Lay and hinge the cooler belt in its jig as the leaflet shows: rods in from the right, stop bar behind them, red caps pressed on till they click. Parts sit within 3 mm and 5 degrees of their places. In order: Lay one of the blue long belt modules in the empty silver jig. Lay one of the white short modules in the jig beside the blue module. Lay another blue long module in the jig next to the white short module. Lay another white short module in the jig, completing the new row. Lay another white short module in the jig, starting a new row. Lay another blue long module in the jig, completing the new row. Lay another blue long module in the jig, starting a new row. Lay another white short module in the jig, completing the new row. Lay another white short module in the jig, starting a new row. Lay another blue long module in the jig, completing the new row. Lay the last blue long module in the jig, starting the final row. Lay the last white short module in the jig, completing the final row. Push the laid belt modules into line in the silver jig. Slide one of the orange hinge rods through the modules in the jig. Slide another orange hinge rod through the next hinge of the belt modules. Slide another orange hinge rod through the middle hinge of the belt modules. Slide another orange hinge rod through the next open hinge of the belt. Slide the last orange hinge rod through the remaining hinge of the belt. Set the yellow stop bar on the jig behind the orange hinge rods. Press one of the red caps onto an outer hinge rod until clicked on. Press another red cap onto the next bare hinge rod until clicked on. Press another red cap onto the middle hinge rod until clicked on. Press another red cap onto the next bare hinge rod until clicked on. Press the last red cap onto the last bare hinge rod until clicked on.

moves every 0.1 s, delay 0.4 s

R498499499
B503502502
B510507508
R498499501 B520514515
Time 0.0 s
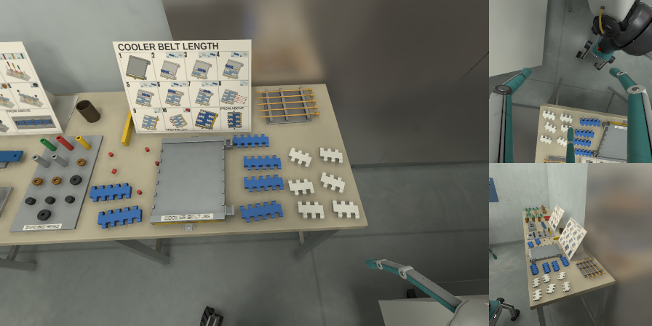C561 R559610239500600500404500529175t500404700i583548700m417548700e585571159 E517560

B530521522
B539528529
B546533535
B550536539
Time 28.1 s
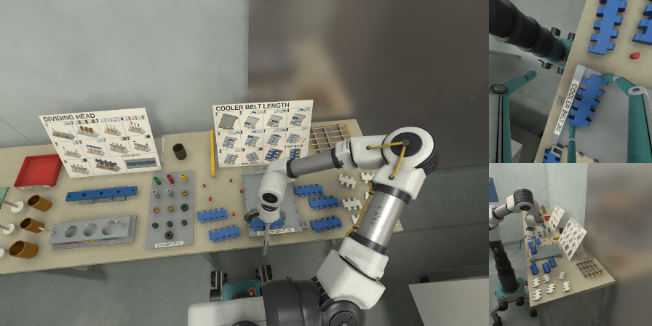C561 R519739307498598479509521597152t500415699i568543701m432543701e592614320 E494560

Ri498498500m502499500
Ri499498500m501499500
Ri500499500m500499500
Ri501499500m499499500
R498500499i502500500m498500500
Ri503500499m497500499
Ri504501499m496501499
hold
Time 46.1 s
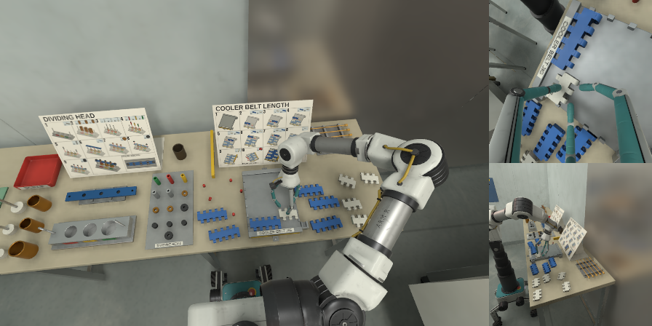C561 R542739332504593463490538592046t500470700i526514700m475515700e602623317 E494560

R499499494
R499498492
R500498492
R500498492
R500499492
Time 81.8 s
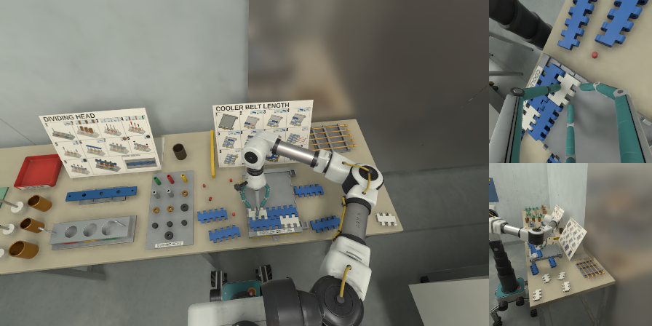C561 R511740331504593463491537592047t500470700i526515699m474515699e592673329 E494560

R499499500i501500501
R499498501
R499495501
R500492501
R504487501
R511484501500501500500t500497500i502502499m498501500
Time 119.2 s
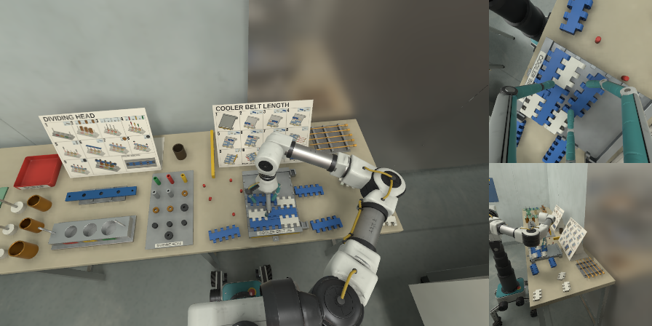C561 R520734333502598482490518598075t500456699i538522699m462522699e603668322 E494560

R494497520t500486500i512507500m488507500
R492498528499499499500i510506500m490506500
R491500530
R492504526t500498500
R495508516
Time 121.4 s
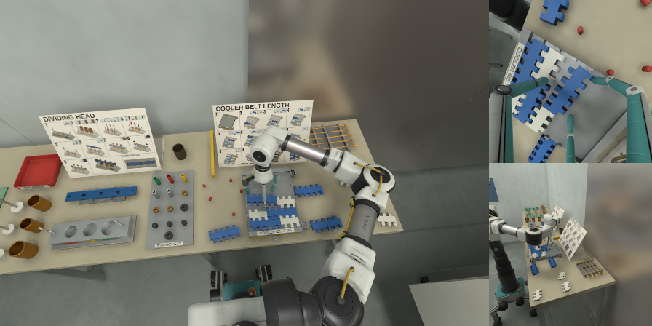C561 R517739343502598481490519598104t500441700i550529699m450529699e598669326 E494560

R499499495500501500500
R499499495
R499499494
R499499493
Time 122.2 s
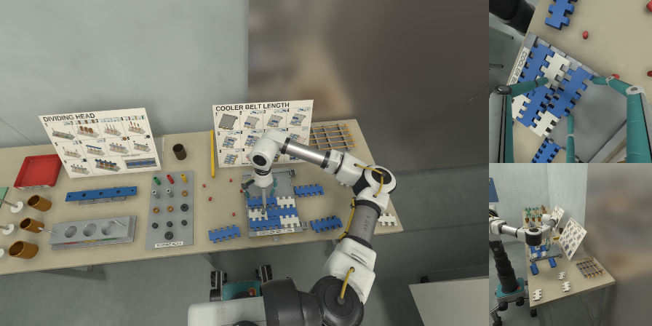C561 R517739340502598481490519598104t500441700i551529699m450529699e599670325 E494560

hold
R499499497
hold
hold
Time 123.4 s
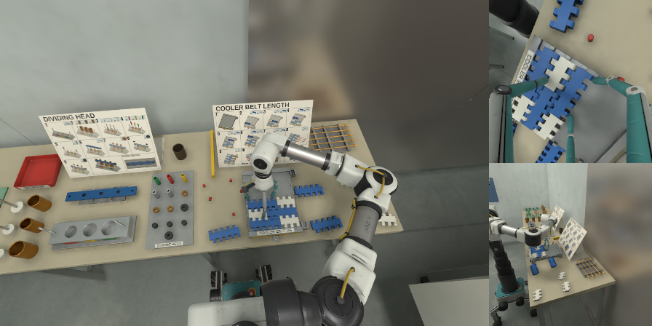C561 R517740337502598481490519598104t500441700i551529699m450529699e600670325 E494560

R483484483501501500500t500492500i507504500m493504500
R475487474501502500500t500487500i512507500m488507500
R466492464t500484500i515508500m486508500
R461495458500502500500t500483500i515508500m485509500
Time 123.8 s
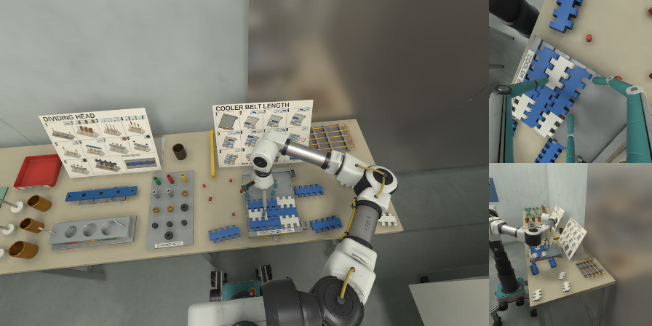C561 R516737337502598481490519598104t500441700i551529699m450529699e599669325 E494560

R458497454500502500500i511506500
R457498452501503500500e465503516
R457498452e462502516
R457498452501503501500m499500500
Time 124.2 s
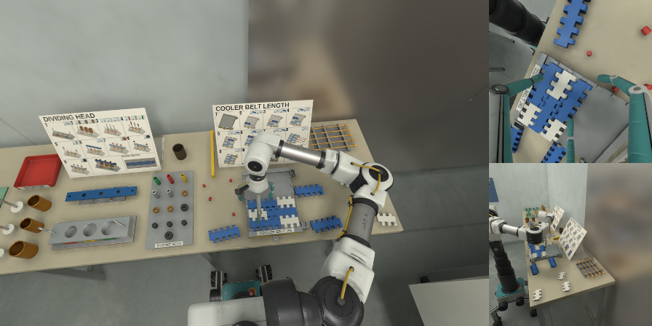C561 R508733329502598482492518598137t500425700i565537700m435537700e592669329 E494560

R458498453
R460500455500502500500
R466503462500502500500
R474506471
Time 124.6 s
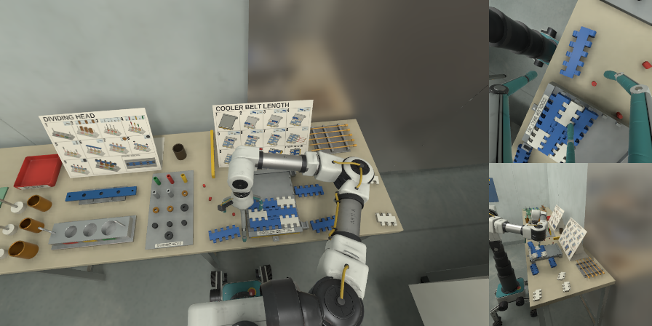C561 R494733314501598483495517598155t500416700i573542700m428542700e579670335 E494560

R484508482
R492508490
hold
hold
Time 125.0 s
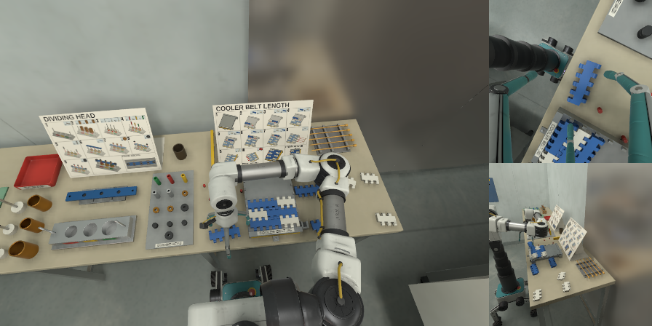C561 R482733300501599483497517599155t500416700i573542700m427542700e564672339 E494560

hold
hold
hold
R499505499
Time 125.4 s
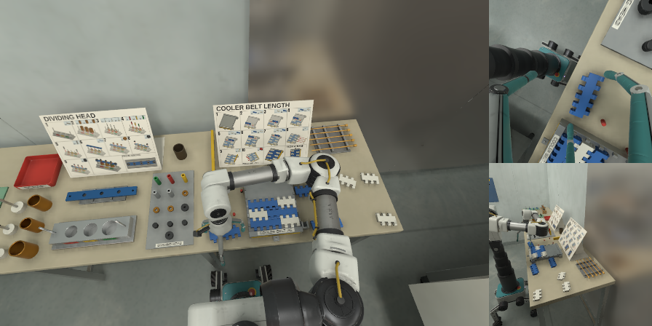C561 R479736297501599483497517599155t500416700i573542700m427542700e562673339 E494560

R499511499
R499517498
R500520499
R500518499
R500514499
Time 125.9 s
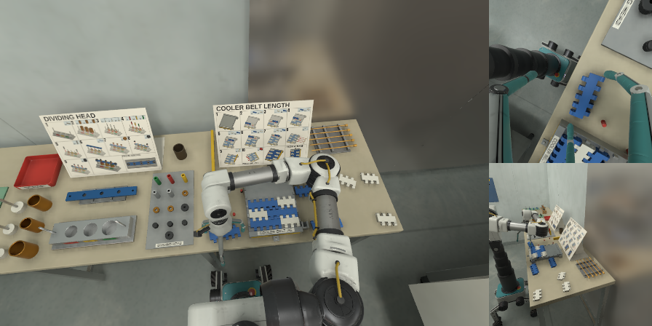C561 R480737297501599483497517599155t500416700i573542700m427542700e562674339 E494560

R499508499
hold
hold
Rt500502500i498499500m502499500
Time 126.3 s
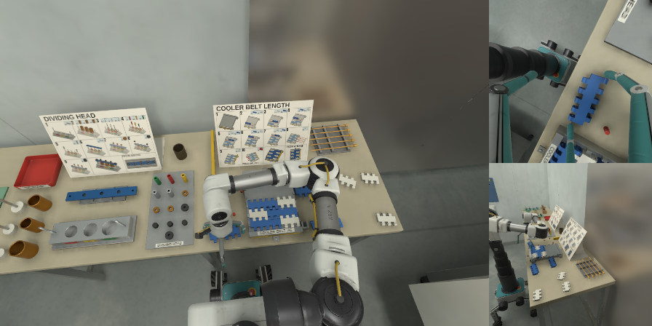C561 R480744297501599483497517598155t500416700i573542700m427542700e563678338 E494560

Rt500505500i496498500m504498500
Ri496498500m504498500
Rt500504500i496498500m504498500
Ri497498501m503498501
Rt500506501i491495502m509495502
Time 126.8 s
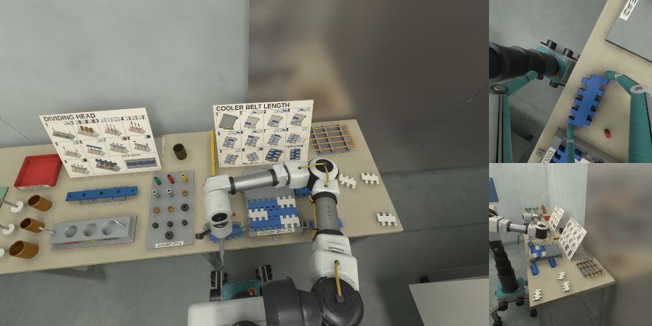C561 R480745297500599483497517599151t500419700i571541700m429541700e563678338 E494560

Rt500506501i490495502m509495502
Rt500506500i489495501m510495501
Rt500503500i490496501
Rm510497501
Rt500494499i499503499m502503499
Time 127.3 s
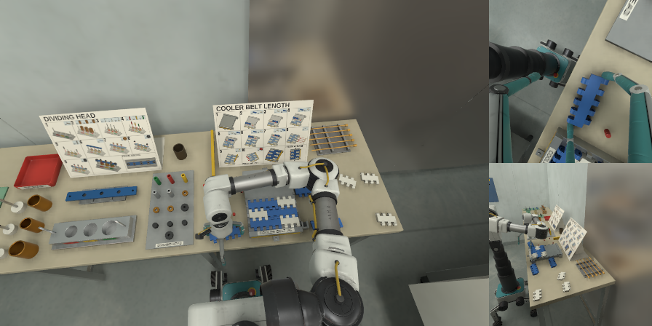C561 R479745297500599483497517599141t500425700i568538700m432538700e563678338 E494560

Ri498504499m502504499
Rm503504499
hold
Ri496500500
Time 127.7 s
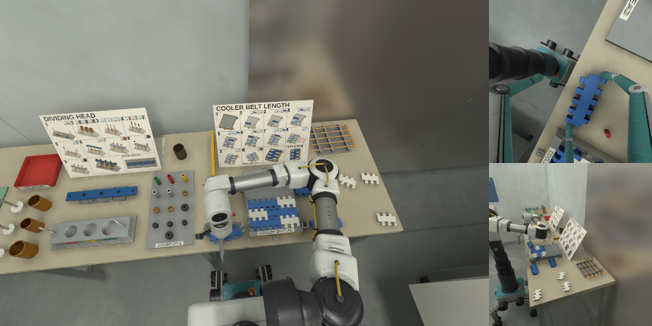C561 R479745297500599483497517599136t500429700i568536700m432535700e563678338 E494560

Rm504500501
R499497499i495499501m505499501
R499494499
R502487500500501500500i495498501
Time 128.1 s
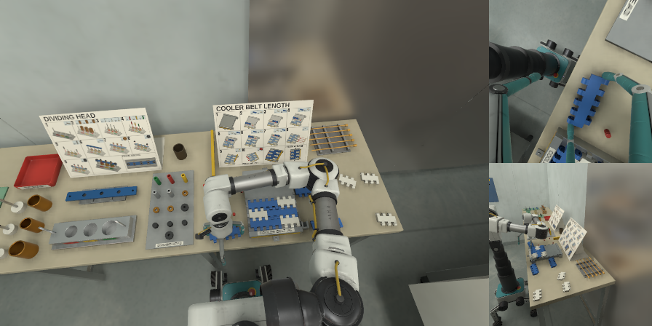C561 R479745297500599483497517598144t500424699i569540699m432540698e563678338 E494560

R506479503i494498501m506498501
R513471509
R522465516501501500500i493498502m506497502
R531465523501502500500m507497502
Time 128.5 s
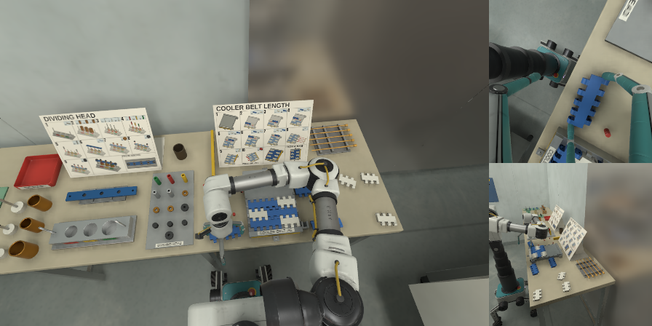C561 R480743297500599483498517598144t500424699i568540699m432540699e563677338 E494560

R540470529501503500500i493498502
R546479533500503500500i493498501
R550488536500504500500i492497501m508498501
R553494537500504499500
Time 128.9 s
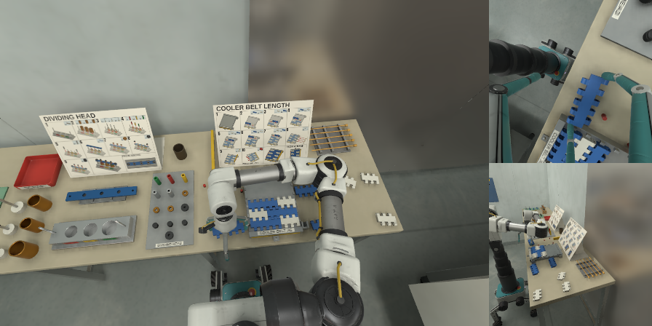C561 R486733302500599484499516599143t500424699i568539699m432539699e571671337 E494560

R554497538501504499500
R554499539501503499500i492498501m509498501
R554500539501503500500i491498501e551493466
R553502538501503500500e547493466
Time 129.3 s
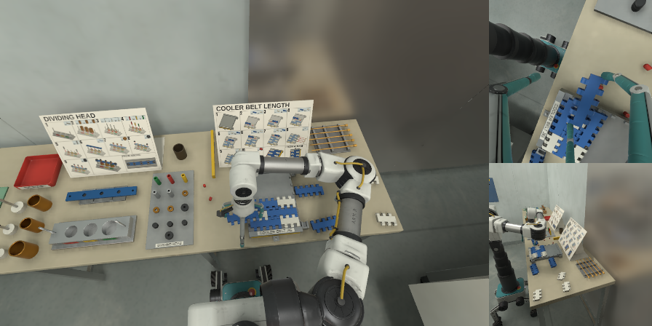C561 R502728314498599483503517599142t500424699i568538700m432538700e591668331 E494560

R551506537501504499500m509498501e541494468
R545510533501503499500i490499501
R537514527501503499500m510498501
R525514518
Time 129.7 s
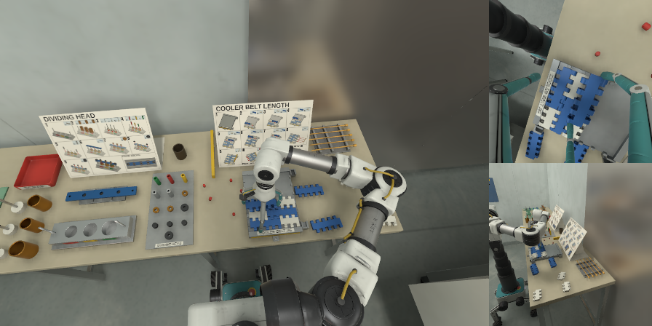C561 R520728327498599484507516598142t500424699i568538700m432538700e607666320 E494560

R514512509i490499501
R505507503i489499501m511499501
R501504501
hold
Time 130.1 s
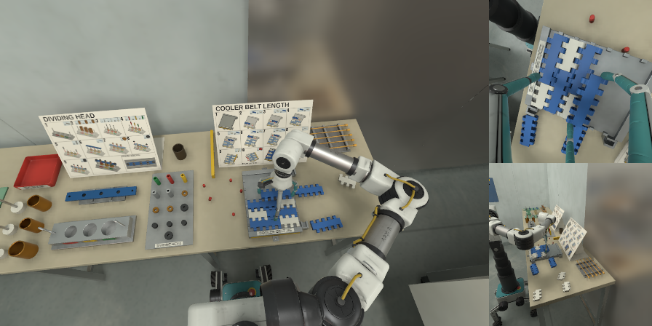C561 R533732337497599484510516598142t500424699i568538699m432538700e615665312 E494560

hold
Ri488498501
Rm512499501
hold
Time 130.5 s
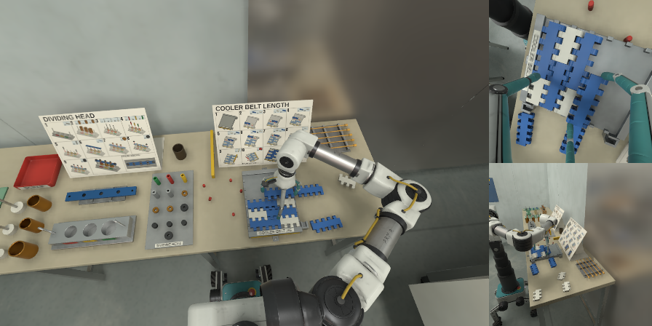C561 R535735338498599485511515598142t500424699i568539699m432538699e616666311 E494560

Ri488498501
R499499498501500500500m513498501
R499500498502500500500i487498501
R500501498503500500500
hold
R499501499
R499501499m514498501
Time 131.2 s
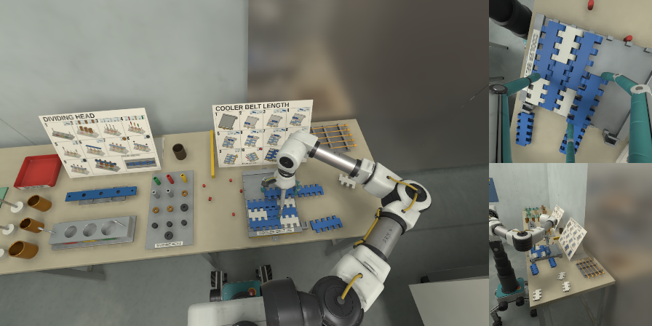C561 R535735338498599485511515598142t500424699i568539699m433539699e616666311 E494560

R499502499i486498501
R499502499i486498502m514497502
R498501499
R498501499i485498502
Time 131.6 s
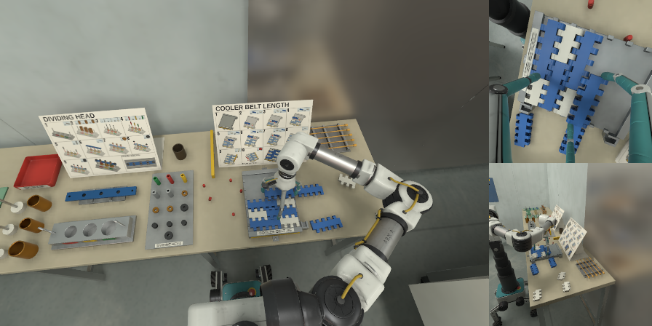C561 R535735338498599487510513599142t500424699i567538699m432539699e617666311 E494560

R498501499m515497502
R498502499i485497502
R498503499
R499504499i484497502
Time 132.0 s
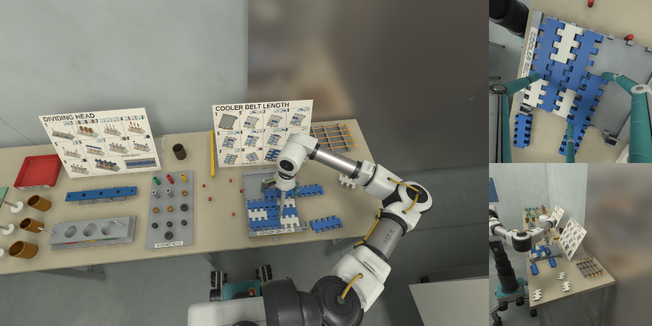C561 R535736338498599487510513599142t500424699i568539699m433539699e617667311 E494560

R500505498
R500504498m516497502
R500503498t500497500i486498502m514498502
R499502498t500494500i490500503m510501503
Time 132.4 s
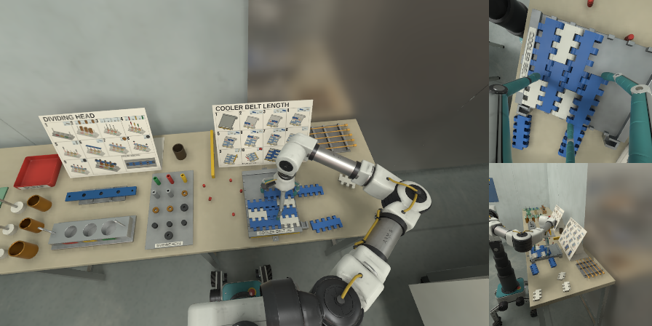C561 R534738338498599487511513599142t500424699i567539699m433539699e616667311 E494560

R499500497i491501503m509501503
R499499496m509501503
R499499496t500498500i492500502m508501502
Rt500497500i495500502m505501502
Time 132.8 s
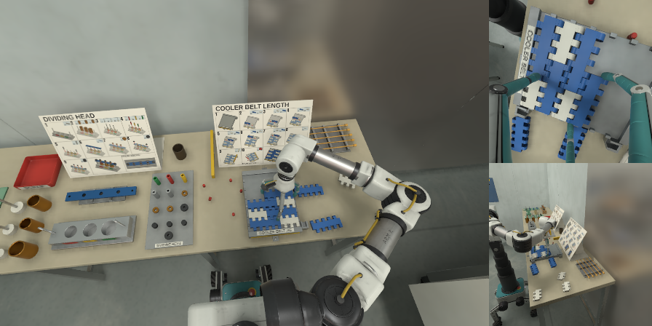C561 R535739338498599487511513599143t500422699i568539699m433539699e617668310 E494560

Ri496500501m504501501
Ri497500501m503500501
Ri498499500m502500500
Ri499499500m501500500
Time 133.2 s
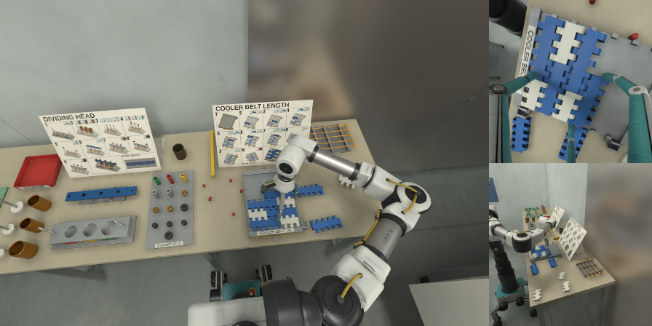C561 R535739337498599488510512599149t500417699i568542701m432542701e617668310 E494560

Ri500499500m500499500
Rm499499499
Ri501500500m498499499
Ri502500499m497500499
Ri503500499m497500499
R499497499i503500499m497501499
R499493499
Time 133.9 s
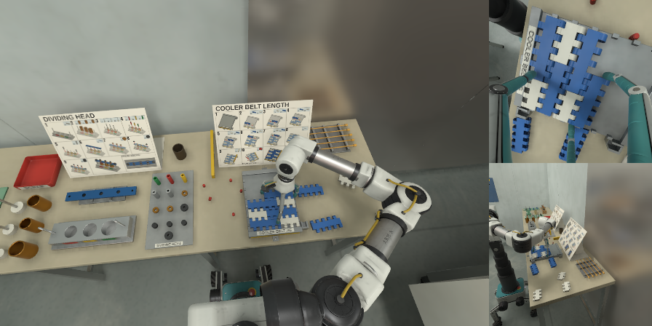C561 R535739337498599488510513599153t500415699i570542701m429542700e617668310 E494560

R499490499m499500500
R499489499
R502488499
R507487501500501500500
R517486504500503500500t500506500i496497500m505497500
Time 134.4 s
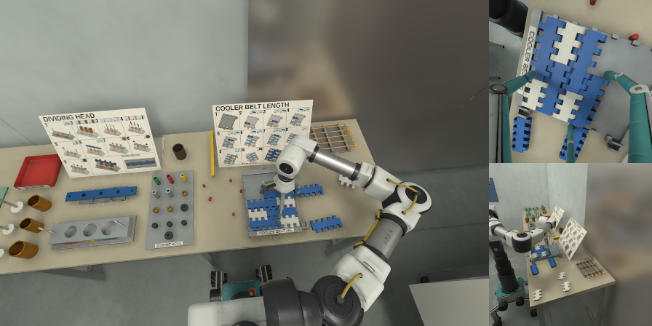C561 R535738337498599488510513599157t500415699i573542700m427543699e617667310 E494560

R530488509499506500500t500512500i491495500m510494500
R543492513499508500500t500513500i490494500m511494500
R554495516498510501500t500512500i490495500m511494500
R560497517498510501500t500513500i490494500m511494500
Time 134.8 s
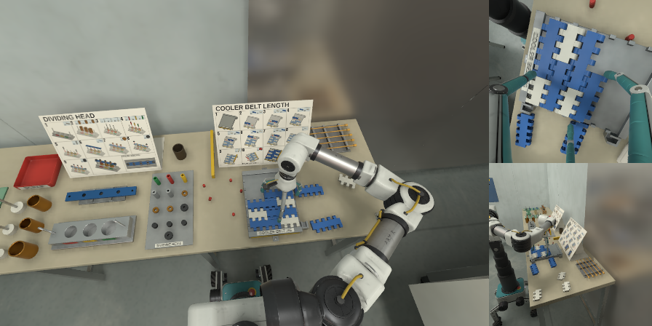C561 R537734338498599488512513599154t500416699i572541700m428542699e619666309 E494560

R563498518498511501500t500513500i490494500m511494500
R563499518498511500500t500512500i490494500m511494500
R563499518498511500500t500505500i496498500m505497500e517493471
R562499518498511500500t500503500i496498500m504497500e514493475
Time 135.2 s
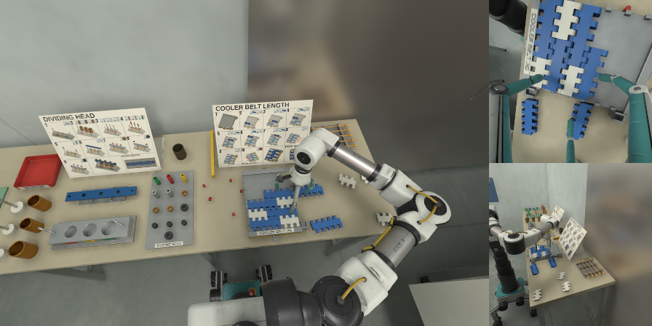C561 R553732343495599486521515597121t500434699i559534700m442534699e627664299 E494560

R563498519498511500500t500503500i497498500m503498500e511494479
R562499519498511500500t500508500i491495500m509494500e508497484
R562499519498511500500t500501500i499500500m501500500e505497490
R562499518498511500500t500498500i501500500m498501500
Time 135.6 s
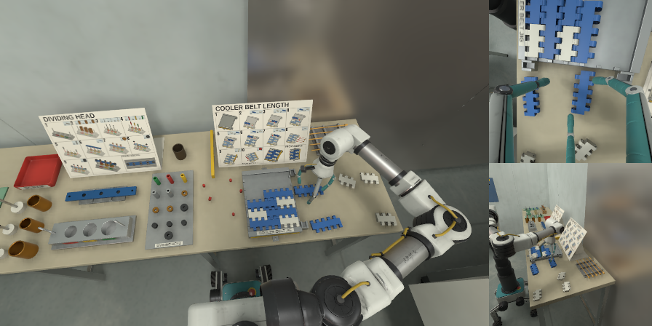C561 R574732349492598484533518593101t500444699i550529700m451528699e632662289 E494560

R561499518498510500500i503501500
R554501515498509500500t500498500
R544505512498508499500
R530508508
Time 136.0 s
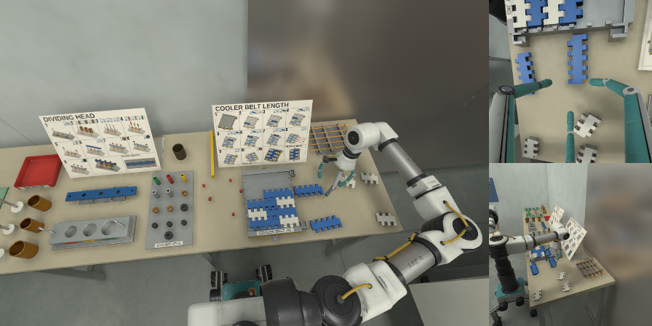C561 R594733356489598482545521587093t500447699i547527700m455526699e634661285 E494560

R517508505499503499500
R507506502
R502503500
hold
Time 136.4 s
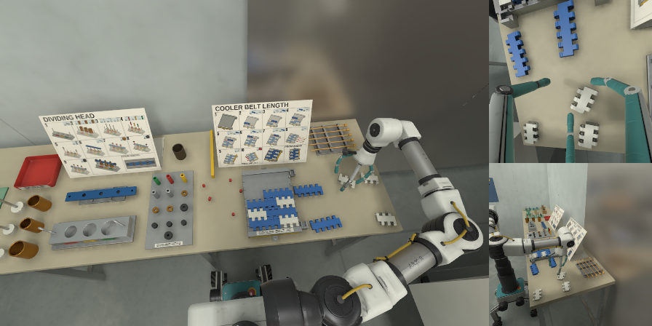C561 R610734360487597481553523582096t500446699i547527700m453527699e633661286 E494560

hold
hold
R498504498
R498510498
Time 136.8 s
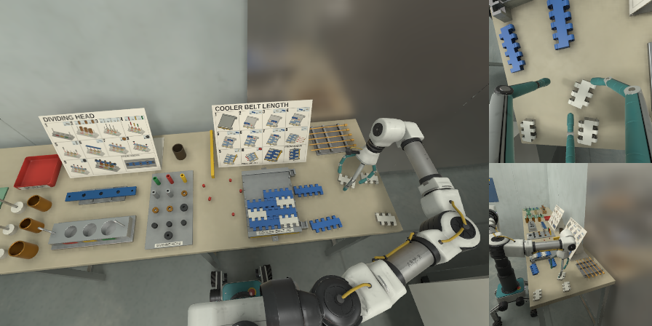C561 R612736361487597480553524581096t500446699i547527700m453527699e633662286 E494560

R498516498
R499519499
R499517499
R499514499
R499507499501500500500
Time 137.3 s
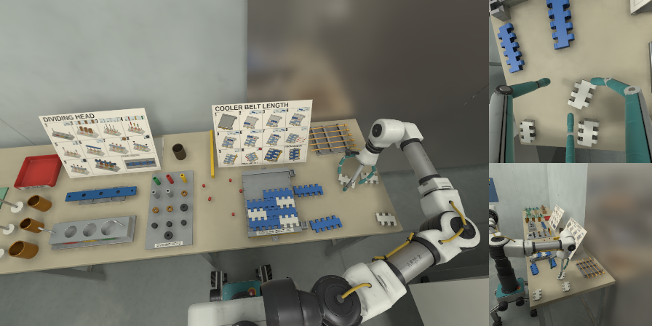C561 R612738361487597480554523581096t500446699i547527700m453527699e633663286 E494560

hold
hold
Rt500503500i498499500m503499500
Rt500505500i496498500m505497500
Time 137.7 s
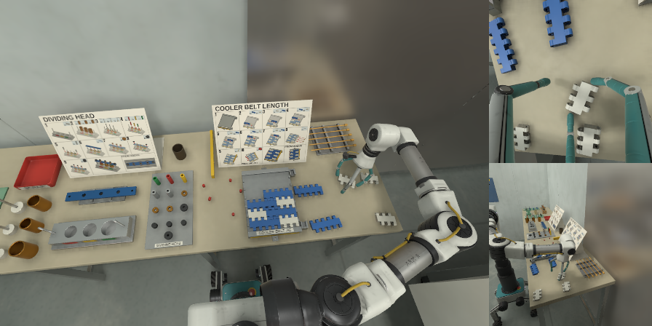C561 R612744361487597480554524581096t500446699i547527700m453527699e633664286 E494560

Rt500505500i496498500
Rt500505500i496498500m504498500
Rt500502500m503498500
Rt500506499i491495499m509495499
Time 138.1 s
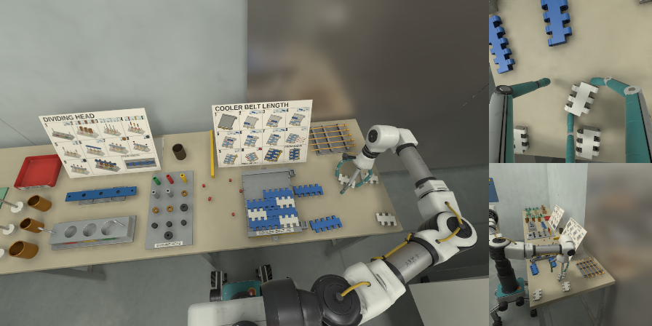C561 R612745361487597481554523581093t500447699i547526700m455526699e633664286 E494560

Ri491495499
Rt500507500i489495499m511495499
Rt500497501i497501500m501502500
Ri496502500m502503501
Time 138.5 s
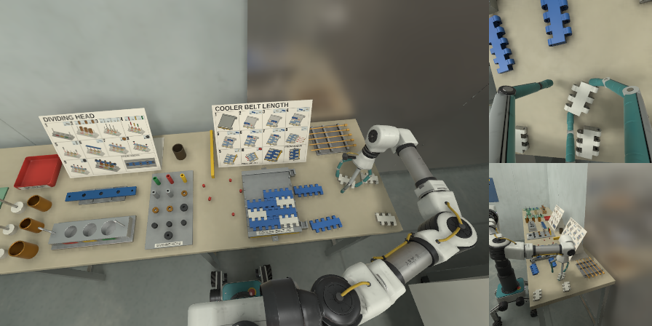C561 R612745361487597481554523581085t500452699i544525700m457524699e633664286 E494560

hold
Ri496501500m504502500
Ri495500500
Rm505501500
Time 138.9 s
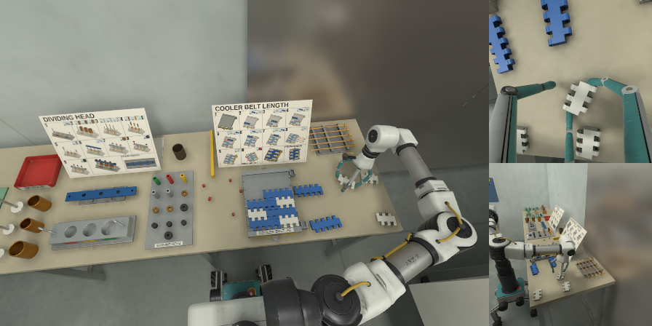C561 R612745361487597481554523581081t500456699i543523699m457522699e633664286 E494560

Ri495499500m505500500
R499497499i494498500m506499500
R499494499
R495489498m507499499
R489484498500499499500i493498499
R477481497500497499500m508498499
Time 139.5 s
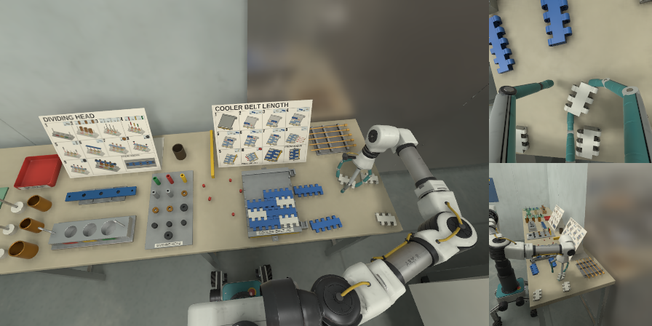C561 R612745361487597481554523581084t500453700i543525700m457525700e633664286 E494560

R464482496500495500500
R450484494501493500500i492498499
R441486493501492500500m509498499
R436487493501492500500e491499518
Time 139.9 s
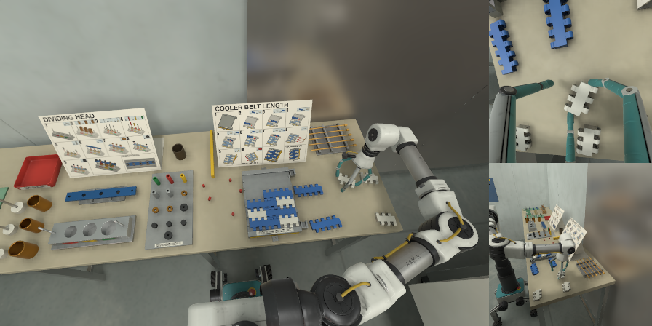C561 R609741361488597481553523582084t500453700i542524700m457525700e633663286 E494560

R434488493500491500500
R433489493500491500500i491498499m509498499
R433489493500491500500m510497499
R433489493500491500500
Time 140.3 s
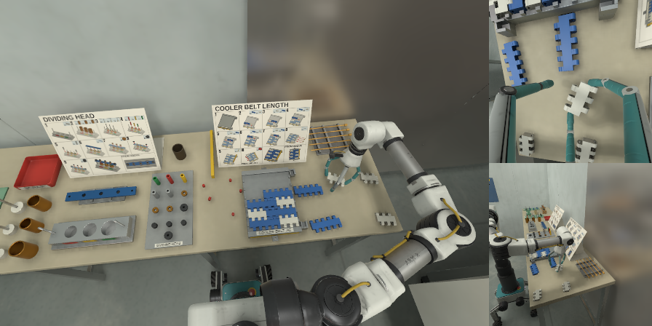C560 R592736359490598481546522586083t500453700i542524699m458524699e631663290 E494560

R433490493500491501500i490498500
R433493493500491501500m511498500
R433496493500491501500i489498500e474502532
R433497492500491500500i489498499e470503534
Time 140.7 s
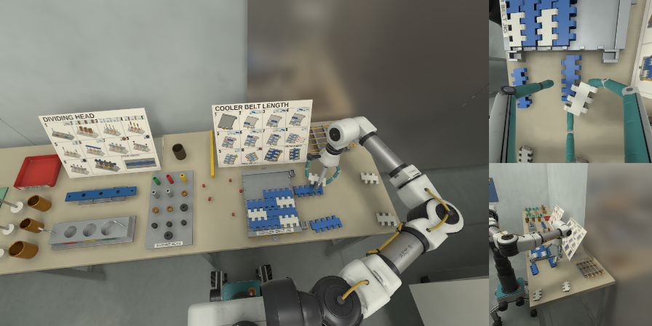C561 R571733357492598480537521591083t500453700i542523699m458524699e626663298 E494560

R433498492500491500500m511498499e467503534
R433498493500491500500i488498499m512498499
R433499493500491500500
R433500493500491501500
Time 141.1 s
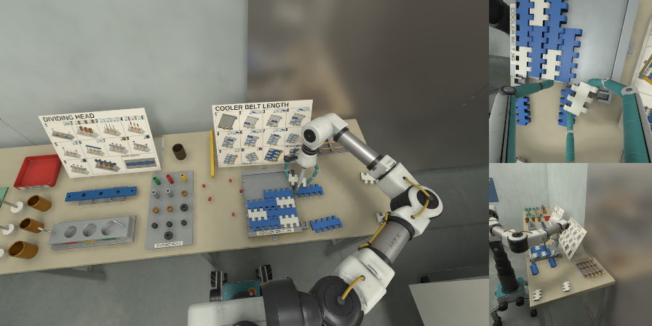C561 R549732355494598479527521594083t500453700i542524700m458523700e618664309 E494560

R435500493500491501500i487498498
R442502493500492501500m513498498
R453504494500494500500
R467506496500496500500
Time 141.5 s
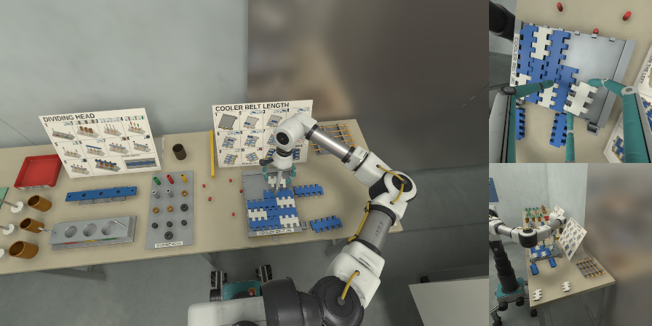C561 R527732353497598479517522596083t500453700i542524700m458523700e604666321 E494560

R481507497i486498499
R492505498m513498499
R497503498m514498499
Ri485498499
